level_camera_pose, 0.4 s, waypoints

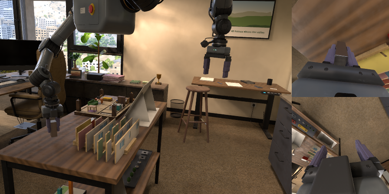R 331 142 1051, 0 100 0, 63 0 -78, 94. L -446 472 1075, 0 100 0, 85 0 52, 32. Base. Camera 544, 1 25 97, 100 -5 0
R583535513500600500563500422094 L388618519500600500585500552032 B500500500

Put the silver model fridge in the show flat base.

L388616556500600499594500534000
